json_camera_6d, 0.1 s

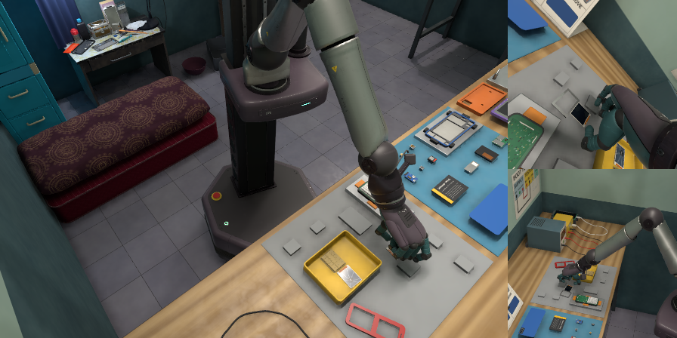R 324 182 795, -5 71 70, 66 55 -52, 27, tips 16 18 107, 16 76 107, 6 43 74, -10 40 66, -21 39 60. Base. Camera 1550, -2 -65 -76
{"arm": {"position": [0.324, 0.182, 0.795], "rotation": [0.754, -0.434, 0.494, 0.656, 0.550, -0.517], "gripper": 0.027, "thumb": [0.016, 0.018, 0.107], "index": [0.016, 0.076, 0.107], "middle": [0.006, 0.043, 0.074], "ring": [-0.010, 0.040, 0.066], "little": [-0.021, 0.039, 0.060]}, "base": [0.000, 0.000, 0.000]}

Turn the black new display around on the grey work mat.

{"arm": {"position": [0.332, 0.176, 0.791], "rotation": [0.755, -0.496, 0.429, 0.655, 0.564, -0.503], "gripper": 0.027, "thumb": [0.016, 0.018, 0.107], "index": [0.016, 0.076, 0.107], "middle": [0.006, 0.044, 0.074], "ring": [-0.010, 0.041, 0.067], "little": [-0.021, 0.039, 0.059]}, "base": [0.000, 0.000, 0.000]}
